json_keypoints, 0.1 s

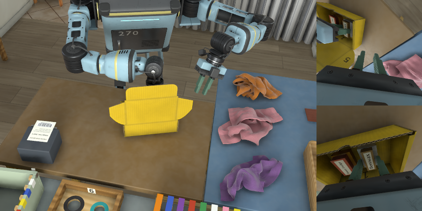R 547 31 46, 24 2 -97, -3 100 1, 39. L 525 214 136, 32 -38 -87, -4 91 -41, 26. Camera 1501 -100 1033, -71 10 -70, 12 99 2
{"right": {"points": [518.6, 28.3, 162.2, 548.2, 1.5, 45.3, 546.4, 60.4, 46.2]}, "left": {"points": [486.7, 259.2, 240.3, 523.9, 235.1, 126.5, 525.7, 193.2, 145.2]}}

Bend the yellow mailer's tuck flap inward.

{"right": {"points": [516.4, 25.8, 206.5, 545.9, -0.9, 89.5, 542.6, 58.0, 90.1]}, "left": {"points": [486.5, 259.2, 240.6, 523.7, 235.2, 126.7, 525.5, 193.3, 145.4]}}
